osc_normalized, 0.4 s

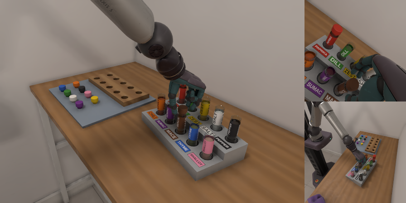R 606 -77 117, 0 0 -100, 99 -10 0, 45, tips 14 17 124, 25 77 125, 5 77 125, -10 42 59, -22 40 54. Base. Camera 184 -438 435, 57 67 -48, 77 -64 2

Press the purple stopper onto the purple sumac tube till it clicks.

[-0.024, 0.061, 0.151, 0.000, 0.000, 0.000, 0.07, 0.001, 0.006, 0.000, -0.003, -0.006, 0.003, 0.006, -0.011, -0.002, 0.001, -0.002, 0.017, 0.002, -0.007, 0.020, 0.000, 0.000, 0.000]
